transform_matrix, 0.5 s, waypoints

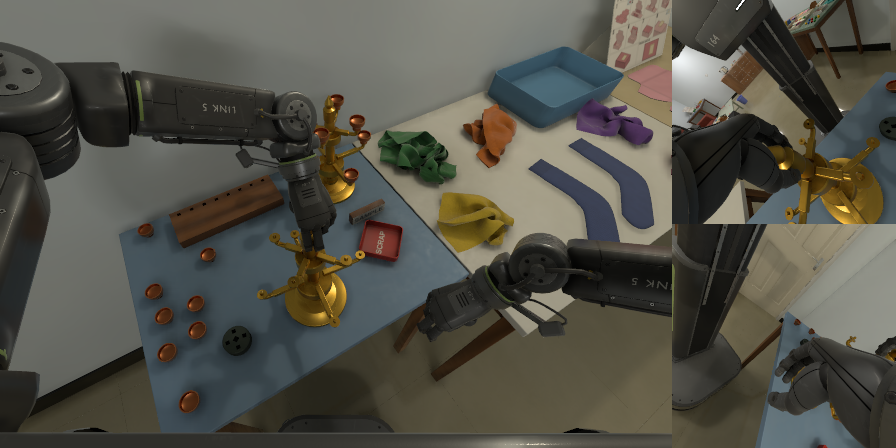R 293 -182 182, 0 0 -100, -26 97 0, 20, tips 13 23 105, 20 56 105, 5 56 106, -8 34 55, -18 33 50. L 429 48 265, 0 0 -100, 93 37 0, 21, tips 13 -22 104, 19 -56 105, 5 -55 105, -9 -35 47, -18 -35 43. Base. Head 0 54. Camera 128 -1 729, 58 0 -82, 0 -100 0
right matrix: -0.965 -0.262 0.004 0.293 -0.262 0.965 0.001 -0.182 -0.004 0.000 -1.000 0.182; gripper: 0.020; thumb: 0.013 0.023 0.105; index: 0.020 0.056 0.105; middle: 0.005 0.056 0.106; ring: -0.008 0.034 0.055; little: -0.018 0.033 0.050
left matrix: -0.366 0.930 -0.003 0.429 0.930 0.366 0.000 0.048 0.001 -0.003 -1.000 0.265; gripper: 0.021; thumb: 0.013 -0.022 0.104; index: 0.019 -0.056 0.105; middle: 0.005 -0.055 0.105; ring: -0.009 -0.035 0.047; little: -0.018 -0.035 0.043
base: 0.000 0.000 0.000
head: 0.001 0.950

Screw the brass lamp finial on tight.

right matrix: -0.965 -0.262 0.004 0.293 -0.262 0.965 0.000 -0.182 -0.004 -0.001 -1.000 0.182; gripper: 0.021; middle: 0.005 0.056 0.105
left matrix: -0.368 0.930 -0.001 0.429 0.930 0.368 0.002 0.048 0.002 0.000 -1.000 0.265; gripper: 0.028; thumb: 0.013 -0.019 0.105; index: 0.020 -0.061 0.105; middle: 0.004 -0.058 0.105
head: 0.003 0.949
